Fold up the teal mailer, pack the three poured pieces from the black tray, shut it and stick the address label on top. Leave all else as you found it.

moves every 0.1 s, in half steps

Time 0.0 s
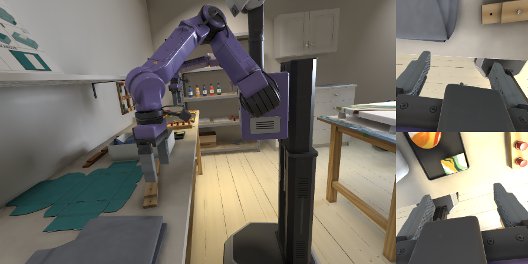C514 R463538592500600500515500599094e546475590 L470557373500600500515500599094e514459431

hold
B497500497
B489500488
B477501475
R508496501 B465501463
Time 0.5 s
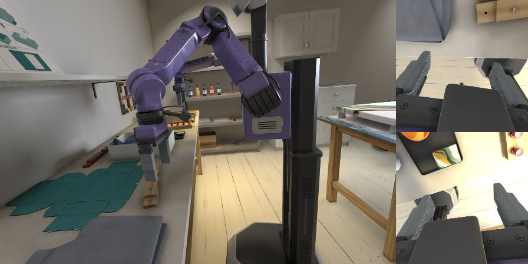C514 R474539596501600500519500598094e554475590 L470558377501600500520500598094e517459432

R512496503 L508494503 B454502453
B445503445
R506498500 B439504436
L500500500 B435504433
L500500500 B432504431
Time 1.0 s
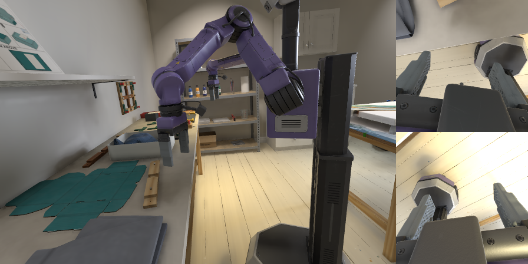C514 R533538608500600500540500592094e607475585 L482557395500600500540500592094e537460438

B431504430
B433504431
B437504434
B443503441
B451503450
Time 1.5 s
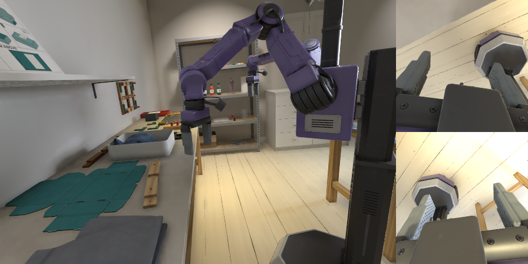C514 R598538605500600500561500580094e665475565 L498557411500600500561500580094e562460440

B461502461
R494500501 L496502500 B472501472
L496502500 B483501485
R490502503 L495504498 B494501495
B500501507
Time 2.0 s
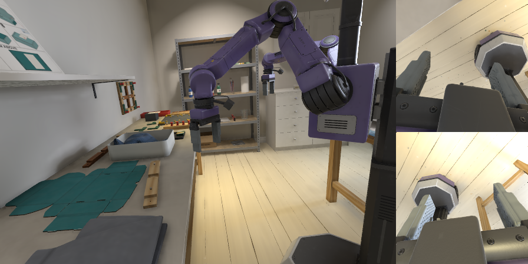C514 R616538601500600500566500575094e686475554 L504557413500600500566500575094e572460438

B501501519
B500501531
R500498496 L502498495 B500501543
B500501554
R495500498 L500500496 B500501562
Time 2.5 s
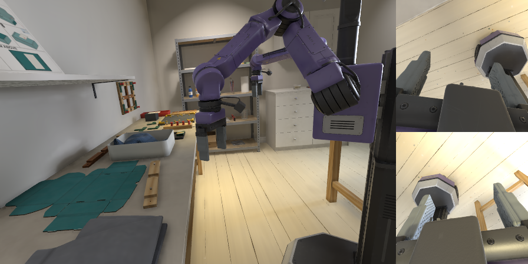C514 R597538596500600500556500583094e671475558 L508557396500600500556500583094e573459429

B500501569
B500501575
R500498498 L501500498 B500501580
B499501582
B499501582
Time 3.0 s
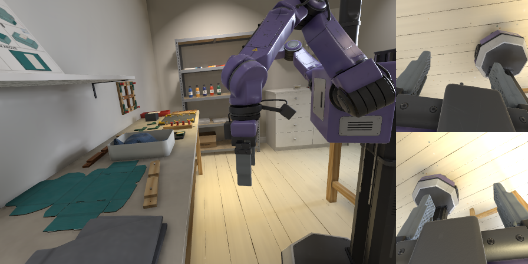C514 R552538574500600500529500596094e638475560 L528557356500600500529500596094e579459409

B499501580
B500501577
B500501571
B500501565
B499501556
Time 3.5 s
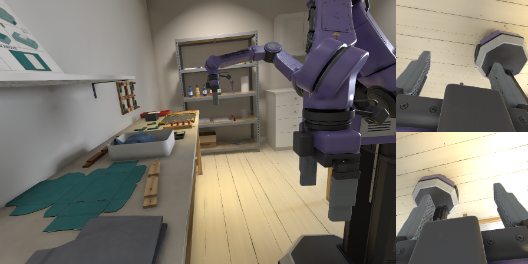C514 R520538544500600500503500600094e606475553 L554557328500600500503500600094e590459392

B499501546
R503500503 L500498502 B499501535
B499501524
L497500503 B499501512
R503500505 L497500503 B503501504
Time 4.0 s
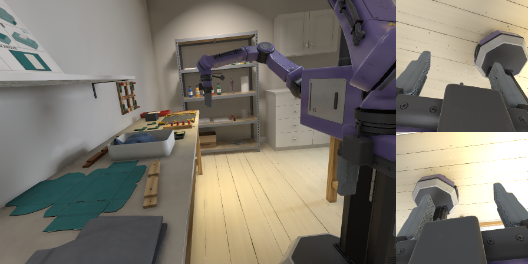C514 R512538532500600500494500600094e594475548 L565557320500600500494500600094e596459385

B512501500
L497500501 B524501497
B536501492
B546500488
R494504500 B554499488
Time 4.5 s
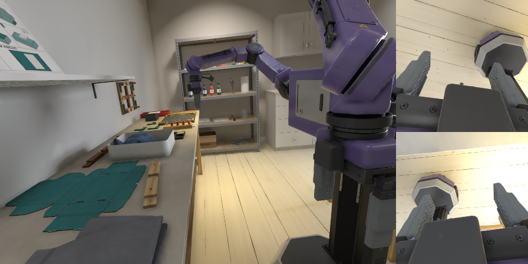C514 R494538529500600500492500600094e578475546 L550557317500600500492500600094e583459384

B561499489
B566499491
B569498492
B569498492
B568498494
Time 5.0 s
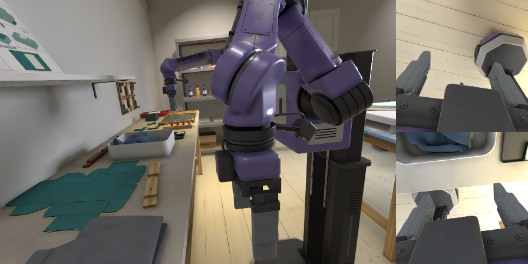C514 R460538528500600500493500600094e546475544 L514557316500600500494500600094e548459382

B564498497
B559498497
B552498499
B543498500
B532498502
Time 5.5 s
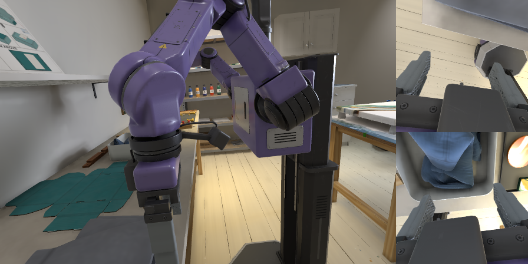C514 R435538528500600500495500600094e518475543 L486557316500600500495500600094e518459381

B521498503
B510498503
hold
hold
hold
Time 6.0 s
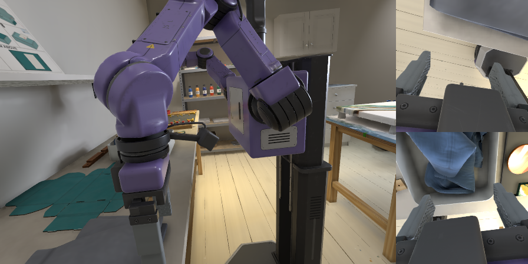C514 R430538527500600500494500600094e512475542 L482557315500600500494500600094e513459380

hold
hold
B500500500
L495504503501502498500
L484510510500506494500e489506494
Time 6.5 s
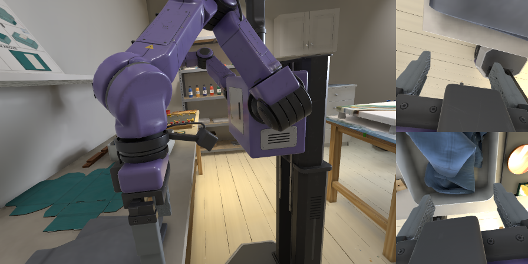C514 R430538527500600500494500600094e512475542 L482557315500600500495500600094e513459380

L468520519502512488500e482510490
L450532530502518482500e474516483
L434544541501522477500e465522478
L419552555499528477500e458528474
L405560572499532477500e453536470
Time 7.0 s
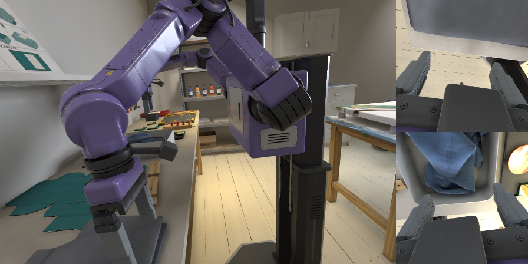C514 R430538527500600500494500600094e512475542 L469565323515599500509499600094e507463377

L390564590500534481500e450542467
L376566607499534485500e447550463
L364562624499532491500e447554462
L356554638499528502500e448560460
L350538646503522511500e451564458
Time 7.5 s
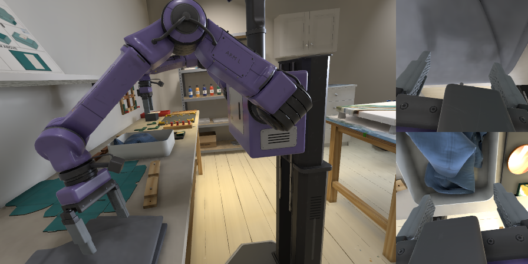C514 R430538527500600500494500600094e512475542 L442578347523597494532498595094e496474369

L346520647503514522500e454566460
L346502641507504530500e458568461
L349486627507494536500e463570467
L354472610508488540500e467570472
L363464590509482543500e471568478
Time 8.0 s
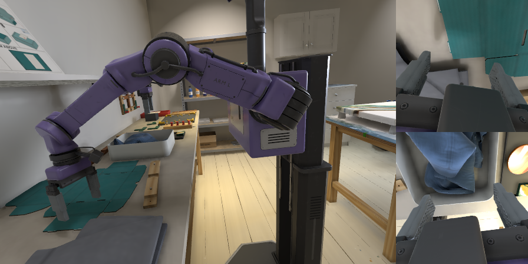C514 R430538527500600500494500600094e512475542 L411577373502600497533502595094e487489362

L374460570509478543500e476564484
L384462550510474541500e478560489
L397464531508472539500e481554494
L411470515508470534500e484550497
L427476503510472528500e489542496
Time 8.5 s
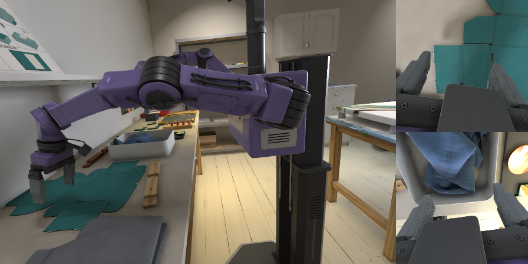C514 R430538527500600500494500600094e512475542 L389570382476597500513503599094e482501360

L442480496507476523500e492534497
L457486490507480517500e494524500
L472490491504486512500e494518498
hold
L492498497501496504500
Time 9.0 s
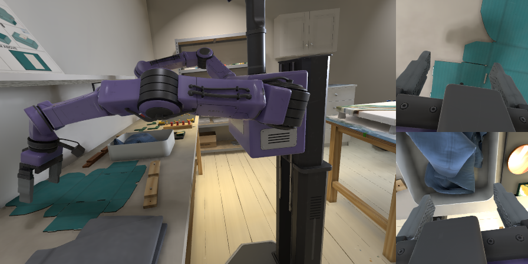C514 R430538527500600500494500600094e512475542 L381567380466594500501500600094e481507360

hold
hold
hold
R478512476500500506490 L499498497499500502487
R456524454500502513477 L497498497501500504470
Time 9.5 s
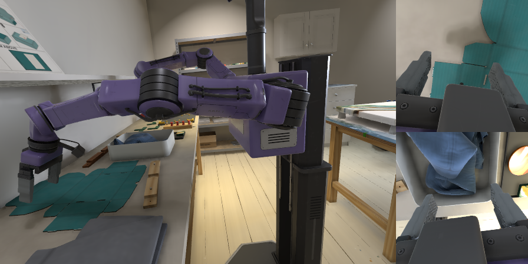C514 R428539526498600500494500600072e512475542 L381567380465594500500500600076e481507360

R435536430500502519500 L495496496500500506500
R422542417499502521487 L493498496501500509478
R416544411499502523500 L493496496501500511500
R414546409498504525487e442514453 L493496496500500513476
R414546408499504527500 L494498494500500513500
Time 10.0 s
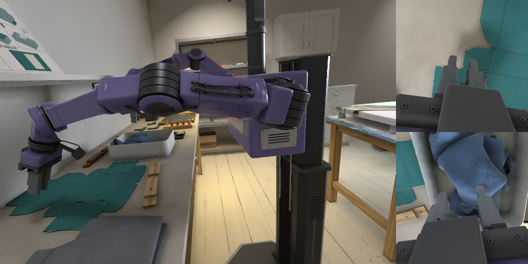C514 R412548508484599500496499600045e501475533 L380567379458591500500500600018e482505357

R412546408499504527487 L494504494500500513488
R412546408499502527500 L493512496501500511500
R412546408498502525487 L493522496501500511495
R412544408498502527500 L495530496
R412546408498502527489 L498532499
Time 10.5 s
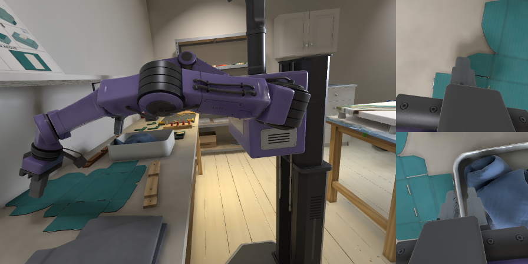C514 R395557489467594500499500600007e489480520 L378570378452588500500500600000e483504354

R414546409499502527500 L498530499
R418550412500502525494e450550422 L499528502
R428562424499502523500e454556430 L500528500
R443576437498502518500e461560441 L500526500
R464582461e470554456 L500522500
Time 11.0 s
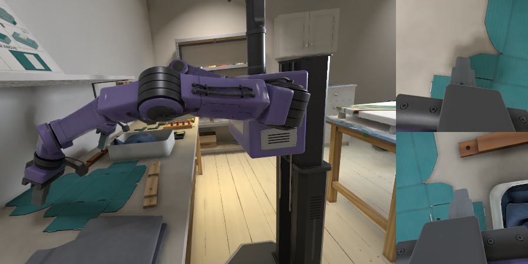C514 R380570473453588500500500600000e479490504 L378577378452588500500500600000e482507355

R482574479e479544474 L499516502
R494550494 L502510501
hold
hold
R502502501
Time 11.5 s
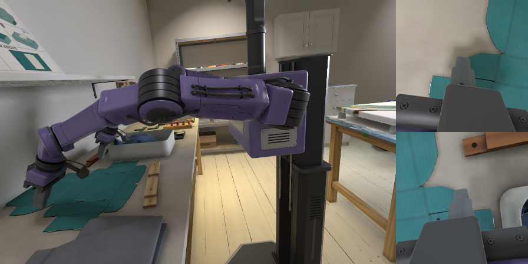C514 R378578471452588500500500600000e476496501 L378578378452588500500500600000e482508355

hold
hold
R500526500 L499526502
R501550498 L499550502
R502566494 L501566504
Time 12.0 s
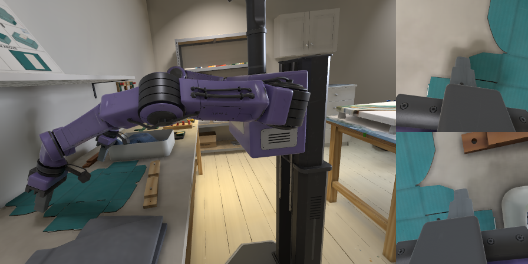C514 R379583471452588500500500600000e475498500 L378583379452588500500500600000e482509355

R498558493 L498560506
R499540489 L500542513
R500522487 L501520517
R502508488 L501504515
L500498513
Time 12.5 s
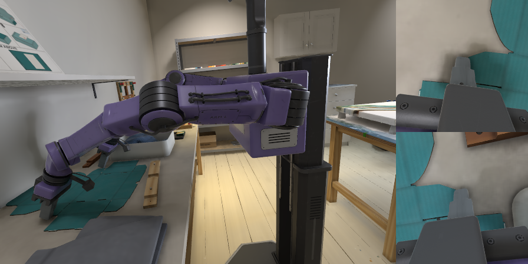C514 R378589470451587500501500600000e474502497 L378589381452588500500500600000e481513358

L499490508506504500500
L499480508513508500500
L499468515519510500500e509500465
L498462518523512501500
L499458529
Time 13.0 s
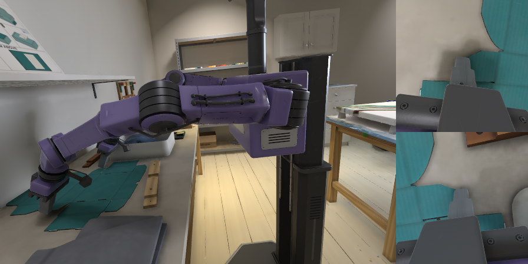C514 R378589470451587501501499600000e474502497 L378584382452587510505491599000e482513354

L499458540511506499500
L498466556
L500476570
L500494576500500500500
L501510580496498499500
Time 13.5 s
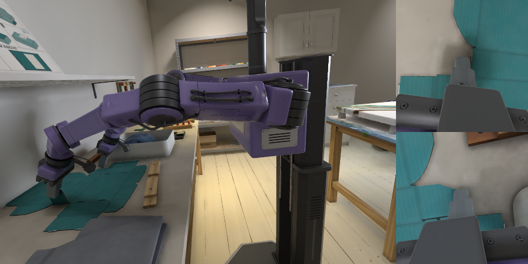C514 R379589470451587501500499600000e474502497 L379578393452587513507489599000e481510357

L498510569491494501500
L500516565489494501500
L500530559489494501500
L499540548489494501500
L499546534491494501500
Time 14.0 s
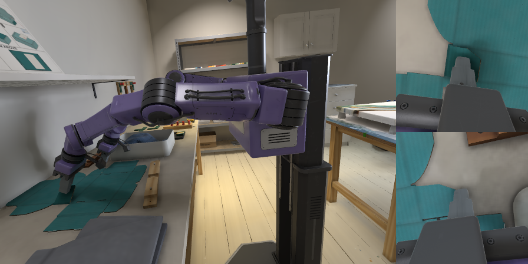C514 R379589470452587500500500600000e474502497 L378583405451587504502497600000e479512370

L499546521492496499500
R498506493 L499538510494496500500
R499506491 L499530504
R499504489
R497500489
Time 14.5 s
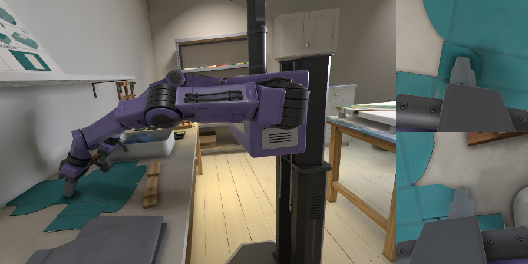C514 R379589469451587501501499600000e474502497 L378587407450587500500500600000e479515376

R497492489494498498500
R498482487487494500500
R497470482479490499500
R497464476477488501500
R496460467481490500500
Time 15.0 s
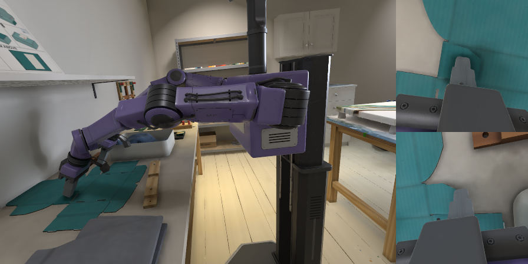C514 R379584468451587491496509600000e474501502 L378587407450587499500501600000e479515376

R495460458
R495470444
R495480431
R496498423501500498500e494510454
R495512420505502497500e494520443
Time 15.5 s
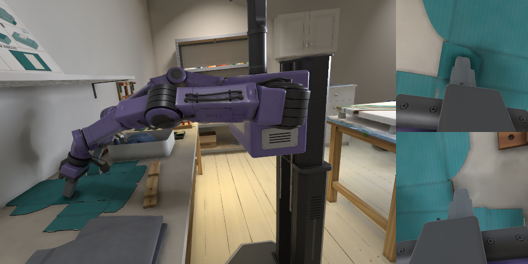C514 R379578456452587488494511599000e475499499 L378587407450587500500500600000e479515376

R494512429509504499500
R497520434509506499500 L499516502
R496536442510506501500 L500492500
R497548451510506501500 L499466502501502496510e501482490
R499556466510506501500 L501450503501502496508e502474488
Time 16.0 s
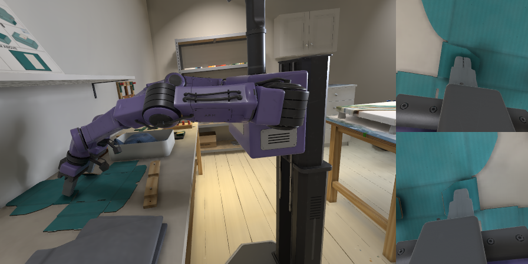C514 R378584444452587496498504600000e474505485 L378585407452588500500500600010e479514375

R501550479508506501500 L504442501499500496513e503476492
R502508488506504500500 L508446503499500496500
R502462494504500499500 L507450504500500494513
R506424496508488494500 L509456505499502491500
R515398499513474494500 L516456509498502487512
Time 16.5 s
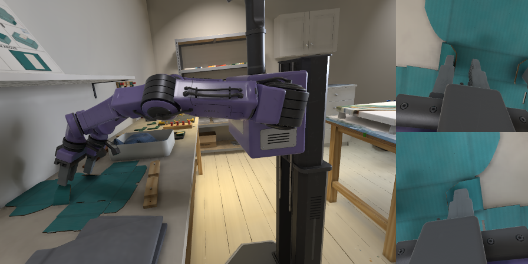C514 R378581442452588500497498600000e474507480 L380574408456590500501500600037e480509374

R535410503514464490500 L529466514497504484500
R553438507512458489500 L534480518497506482512
R565468509510456489500 L537496516496508482500
R570486511509454490500e514444566 L535504516496508482511
R575494510508454490500 L537506516496506482500
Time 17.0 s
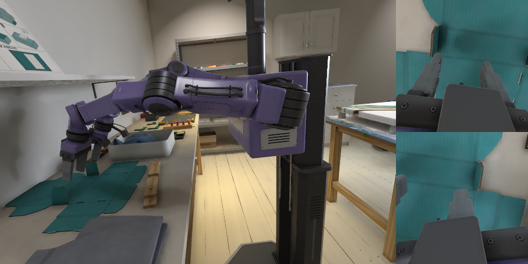C514 R390570443459591495467491594000e477492489 L387571411467594500506502600061e480507376

R578498511508454490500 L537506516496506482512
R580498512508454488500 L539506517496506482500
R578498511508454488500 L539508517496508482512
R578498511508454488500 L537510516496508482500
R577500509508454488500 L535516516496506482506
